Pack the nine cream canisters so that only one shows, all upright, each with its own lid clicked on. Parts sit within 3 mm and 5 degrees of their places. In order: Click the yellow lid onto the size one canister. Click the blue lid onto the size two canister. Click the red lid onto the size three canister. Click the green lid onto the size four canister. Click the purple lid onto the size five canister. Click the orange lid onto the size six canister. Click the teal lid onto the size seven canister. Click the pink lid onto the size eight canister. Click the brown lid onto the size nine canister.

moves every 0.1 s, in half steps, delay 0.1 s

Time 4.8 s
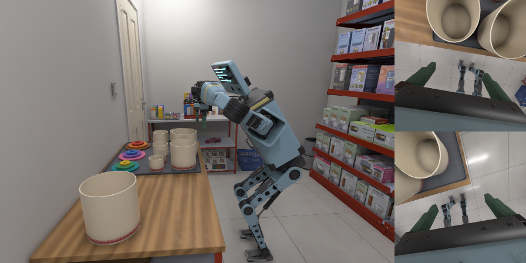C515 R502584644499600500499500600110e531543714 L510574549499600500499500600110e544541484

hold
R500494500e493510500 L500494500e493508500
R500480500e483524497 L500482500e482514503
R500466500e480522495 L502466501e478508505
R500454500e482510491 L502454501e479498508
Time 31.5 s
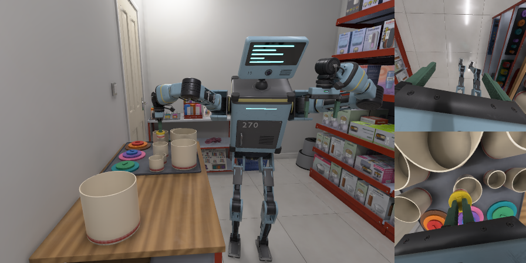C515 R443590576500600500506500400011e495521521 L639550484500600499401500513110e704531502

R510496426500534500500e553510472
R509502425500534500500e552514473
R510512426499536502500 L500500500
R510524431497536501500
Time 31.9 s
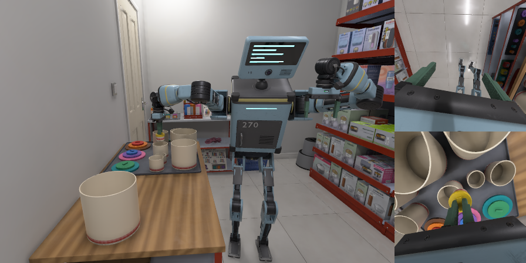C515 R445589562500600501484501401011e507524514 L639550484500600499401500513110e705531502

R507536443498534499500
R505544458500534500500
R503546476499534502500
R501540487499534502500
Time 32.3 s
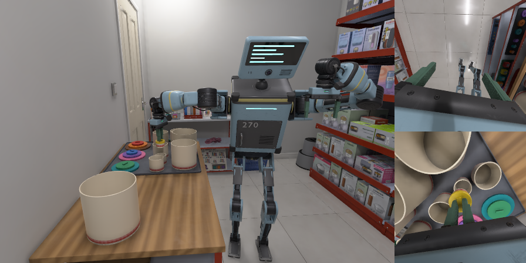C515 R447596547500600501455501411011e514532510 L639550484500600499401500513110e705531502

R500532496500528500500
R499522497500520500500
R500512500
hold
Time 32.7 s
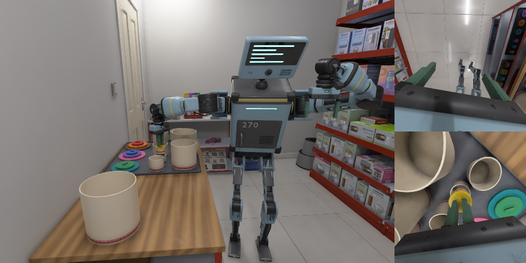C515 R447603545500600500438500422011e514537508 L639550484500600499401500513110e705531502

R500500500500500500500
hold
hold
R499506502497500498500
R501516503495500497500
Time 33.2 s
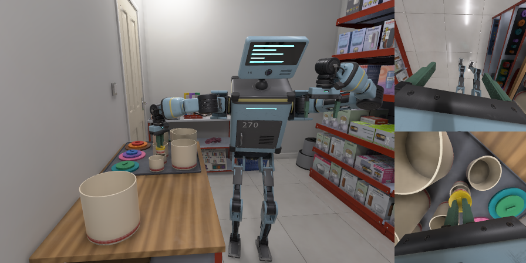C515 R447604545500600500437500423011e514537508 L639550484500600499401500513110e705531502

R501526503
R499532502
R500530500
R500522500
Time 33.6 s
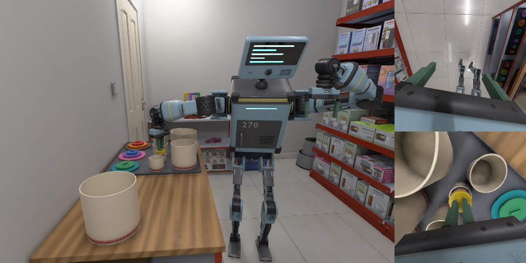C515 R447610546501600498437499423011e512539509 L639550484500600499401500513110e705531502

R500510500
hold
R500500500
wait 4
R500502500
R501508498
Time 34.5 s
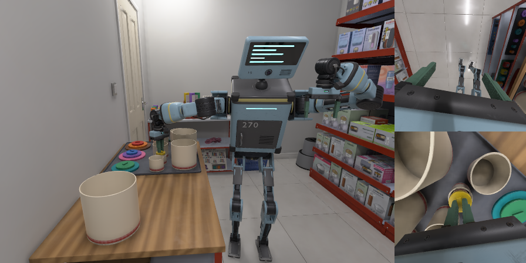C515 R447612545501600498437499423011e512541509 L639550484500600499401500513110e705531502

R501520498
R500528500
R499528502
R500524500
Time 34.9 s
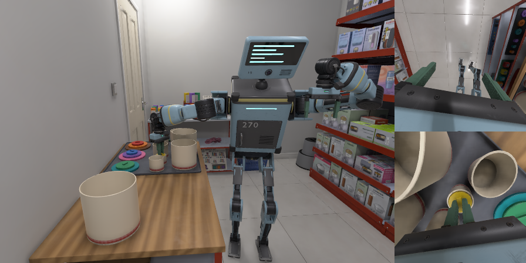C515 R447616545501600498437499423011e511543508 L639550484500600499401500513110e705531502

R500514500
hold
hold
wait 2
R500500500501500498516
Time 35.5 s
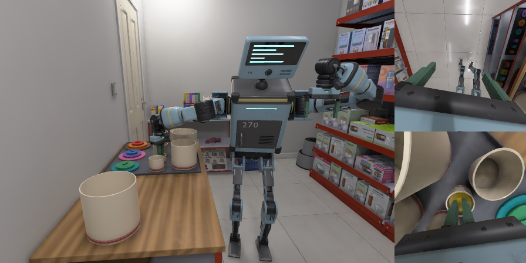C515 R447619545501600498437499423011e511545508 L639550484500600499401500513110e705531502

hold
R500500500500500500500
hold
hold
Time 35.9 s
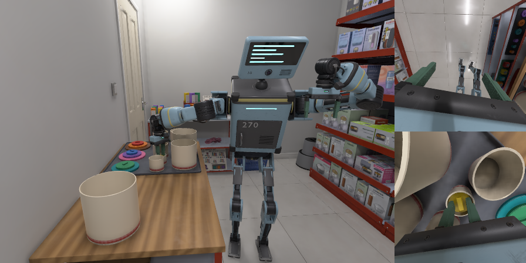C515 R447619545502600498437500423027e510545509 L639550484500600499401500513110e705531502

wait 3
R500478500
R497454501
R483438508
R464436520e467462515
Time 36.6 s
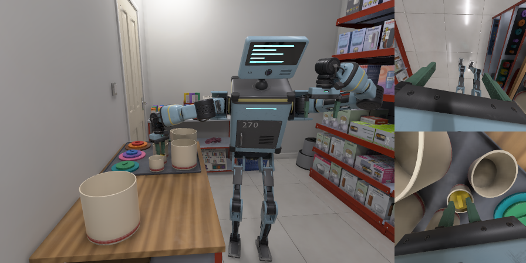C515 R447614545502600498437500423027e511542509 L639550484500600499401500513110e705531502

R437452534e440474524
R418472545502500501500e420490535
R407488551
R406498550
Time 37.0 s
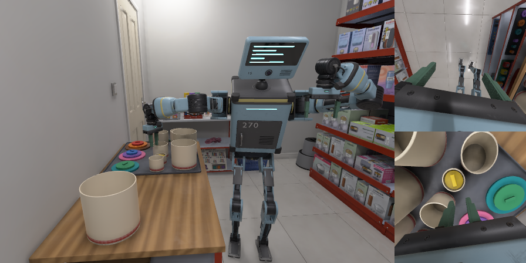C515 R435604552502600499437500423027e499537514 L639550484500600499401500513110e705531502

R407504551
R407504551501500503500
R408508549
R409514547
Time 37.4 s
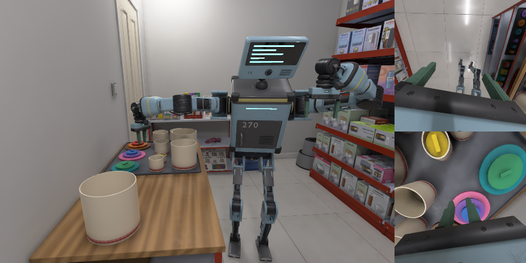C515 R414604563501600499437500423027e480539526 L639550484500600499401500513110e705531502

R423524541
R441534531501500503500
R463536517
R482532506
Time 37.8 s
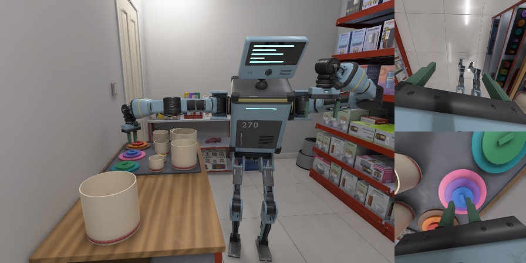C515 R398608573501600500437500422027e467544540 L639550484500600499401500513110e705531502

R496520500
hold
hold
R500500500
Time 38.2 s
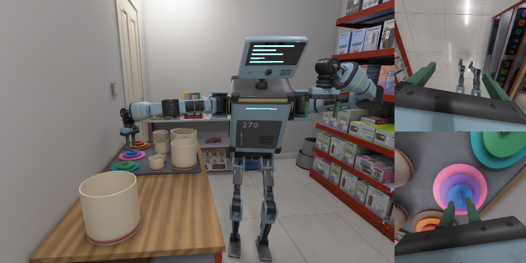C515 R396613573500600500437500423027e465546542 L639550484500600499401500513110e705531502

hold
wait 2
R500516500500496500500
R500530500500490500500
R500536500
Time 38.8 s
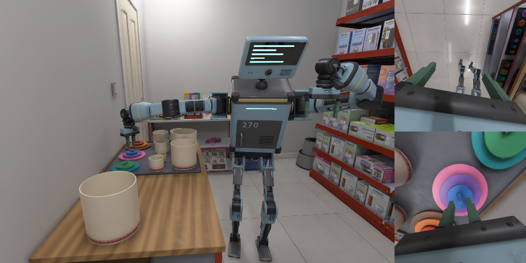C515 R396615573500600500439500421027e465547542 L639550484500600499401500513110e705531502

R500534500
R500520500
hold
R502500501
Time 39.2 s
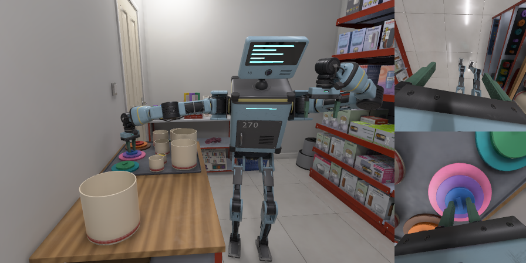C515 R396621573500600500440500420027e465550543 L639550484500600499401500513110e705531502

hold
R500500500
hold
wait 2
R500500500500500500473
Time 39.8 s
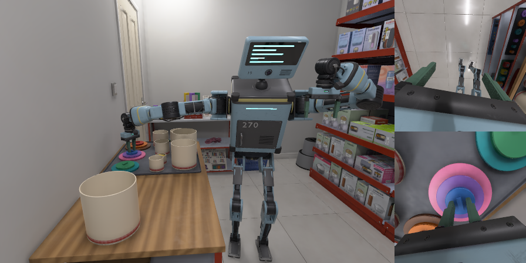C515 R396621573500600500440500420027e465550543 L639550484500600499401500513110e705531502

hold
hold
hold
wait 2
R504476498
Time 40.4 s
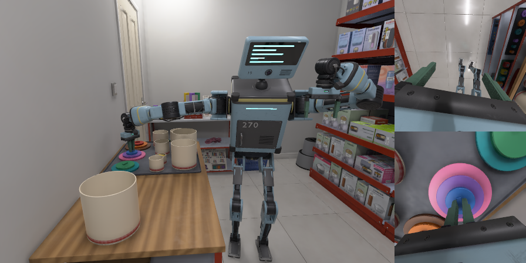C515 R396621573500600500440500420011e465550543 L639550484500600499401500513110e705531502

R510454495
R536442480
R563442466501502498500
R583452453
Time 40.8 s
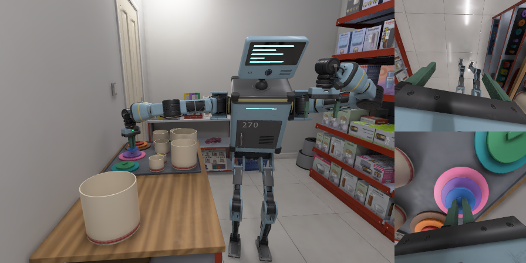C515 R399613572500600499440499420011e468545538 L639550484500600499401500513110e705531502

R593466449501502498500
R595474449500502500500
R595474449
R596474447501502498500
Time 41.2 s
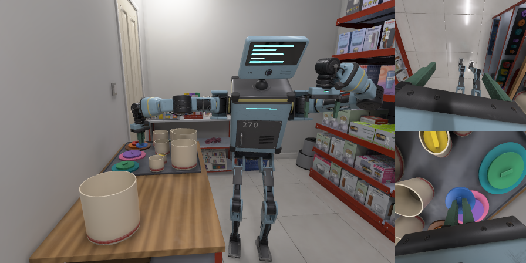C515 R418604561499600500439499421011e484539522 L639550484500600499401500513110e705531502

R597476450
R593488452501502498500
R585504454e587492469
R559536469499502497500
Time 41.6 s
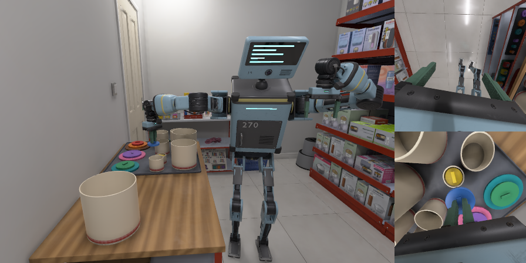C515 R436599551499600500438499421011e505536512 L639550484500600499401500513110e704531502

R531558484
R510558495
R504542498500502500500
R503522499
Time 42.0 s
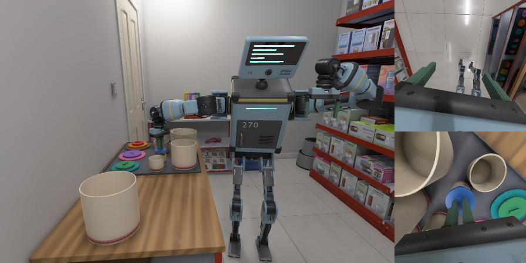C515 R447609545500600500437500422011e513540508 L639550484500600499401500513110e705531502

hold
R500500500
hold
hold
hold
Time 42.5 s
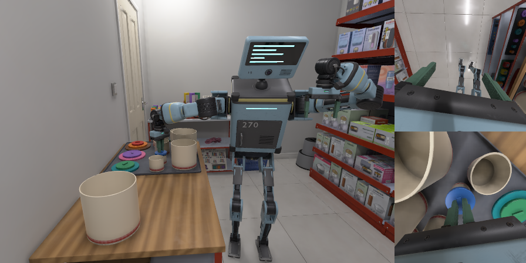C515 R447612545500600500436500423011e513541508 L639550484500600499401500513110e705531503

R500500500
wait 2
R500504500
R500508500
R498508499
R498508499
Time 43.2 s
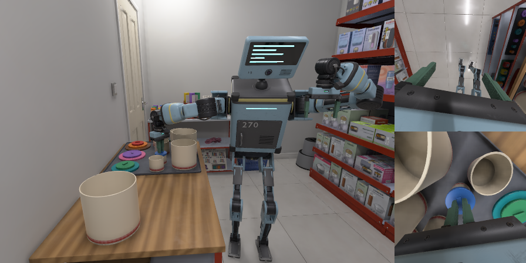C515 R447613545500600500436500423011e513542508 L639550484500600499401500513110e705531503

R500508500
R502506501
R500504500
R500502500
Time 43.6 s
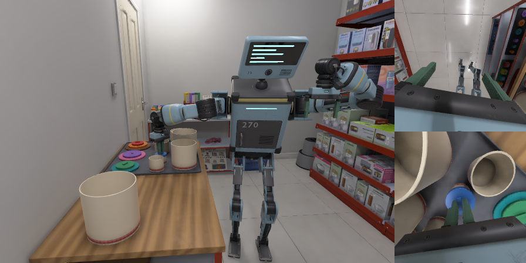C515 R447614545500600500436500423011e512543508 L639550484500600499401500513110e705531503

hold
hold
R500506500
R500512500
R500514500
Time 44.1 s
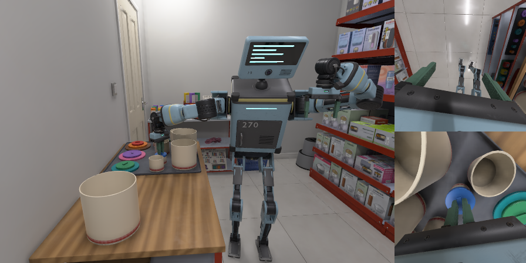C515 R447615545500600500436500423011e512543508 L639550484500600499401500513110e705531503

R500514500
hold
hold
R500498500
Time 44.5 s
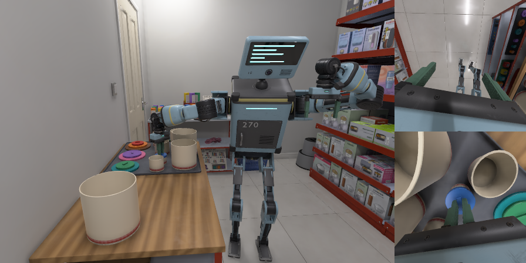C515 R447616545500600500436500423011e512544508 L640550484500600499401500513110e705531503

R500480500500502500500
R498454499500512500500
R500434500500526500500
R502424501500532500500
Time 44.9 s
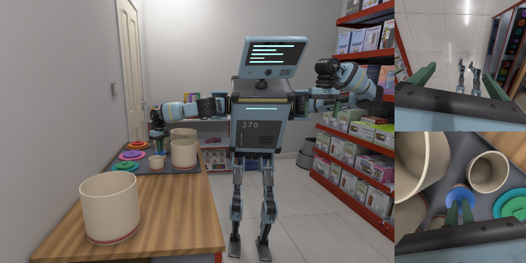C515 R447609545500600500432500427011e513541508 L639550484500600499401500513110e705531502

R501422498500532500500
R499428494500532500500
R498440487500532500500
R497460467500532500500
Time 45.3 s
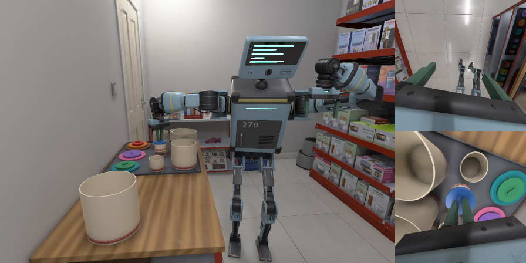C515 R447593545500600500416500446011e515534509 L639550484500600499401500513110e705531503

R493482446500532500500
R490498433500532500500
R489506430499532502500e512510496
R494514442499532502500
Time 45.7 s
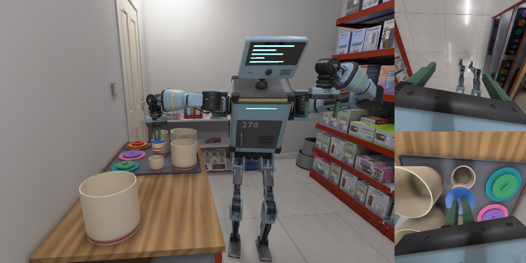C515 R445589533500600500405500468011e518534508 L639550484500600499401500513110e705531503

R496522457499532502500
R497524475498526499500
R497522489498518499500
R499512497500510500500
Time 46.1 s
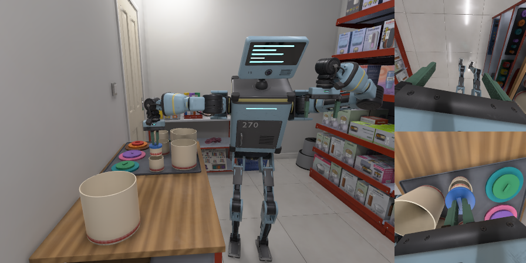C515 R444594525500600500401500489011e520537507 L639550484500600499401500513110e705531503

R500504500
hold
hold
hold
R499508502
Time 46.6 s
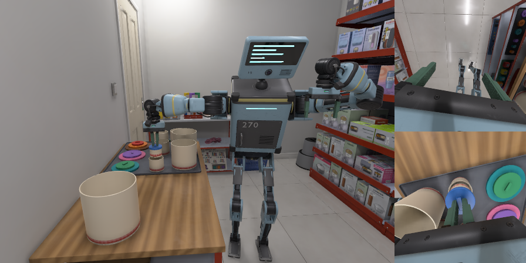C515 R444595525500600500400500491011e519538507 L639550484500600499401500513110e705531502

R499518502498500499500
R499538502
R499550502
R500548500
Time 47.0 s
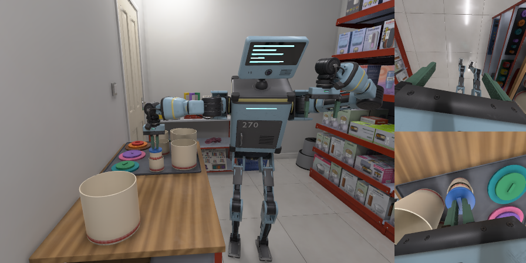C515 R444601525501600499400501491011e519540507 L639550484500600499401500513110e705531502

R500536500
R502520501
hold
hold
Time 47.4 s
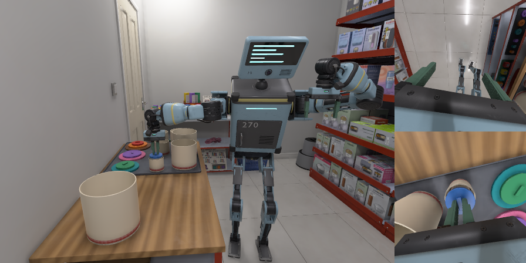C515 R444608525501600499400501492011e518545507 L639550484500600499401500513110e705531502

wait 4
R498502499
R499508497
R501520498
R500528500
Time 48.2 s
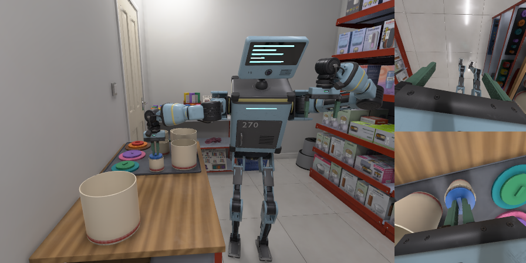C515 R444609525501600499400501492011e518545507 L639550484500600499401500513110e705531502

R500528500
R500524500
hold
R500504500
